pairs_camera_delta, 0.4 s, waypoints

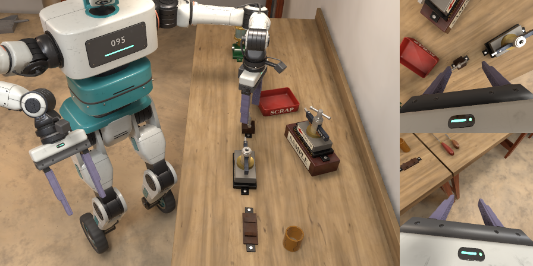R -279 166 993, 35 91 22, -79 41 -44, 75. L 165 -75 1338, 1 74 67, -43 61 -67, 95. Base. Camera 979, 1 -73 -69

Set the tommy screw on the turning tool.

R: position x=+0 y=+0 z=+0 | L: position x=+6 y=-1 z=+40 rotation rx=+1.3 ry=-15.9 rz=-13.2 | base forward=+0 left=+0 turn_left=+0.0
